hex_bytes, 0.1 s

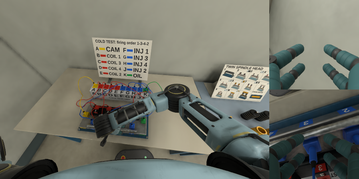R -108 563 156, 3 96 26, -92 -8 38, 29, tips 19 -23 131, 19 22 131, -19 24 131, -19 -24 131. L -423 -51 355, 11 -75 65, 47 62 63, 30, tips 19 23 131, 19 -24 131, -19 -24 131, -19 23 131. Base. Head -2 52. Camera 1470, 0 79 61, 100 0 0

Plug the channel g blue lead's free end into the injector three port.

7FD8027B2800800800BA98008008008008008008008008008008008007FE804801800800800B9E800800800800800800800800800800800800800800800800800
